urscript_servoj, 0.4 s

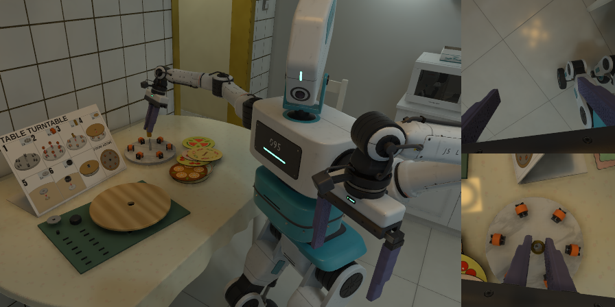R joints 87 101 -88 46 -71 81 -66, 251 -792 130, 34 6 -94, 16 -99 0, 21. L joints 24 126 2 118 134 -97 24, 270 385 342, 0 0 -100, 0 -100 0, 128. Torso joints 307. Base. Camera 711 696 820, -46 -76 -47, -87 50 5
servoj([1.5160, 1.7705, -1.5315, 0.8108, -1.2356, 1.4192, -1.1477]) # right
rq_move(213) # right
servoj([0.4201, 2.2061, 0.0381, 2.0574, 2.3319, -1.7014, 0.4125]) # left
rq_move(0) # left
set_torso([0.307])
set_base([0.000, 0.000, 0.0000])

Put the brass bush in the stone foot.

servoj([1.5129, 1.7738, -1.5553, 0.8125, -1.2162, 1.4013, -1.1545]) # right
rq_move(231) # right
servoj([0.4193, 2.2066, 0.0385, 2.0575, 2.3319, -1.7011, 0.4126]) # left
set_base([0.000, 0.000, -0.0001])
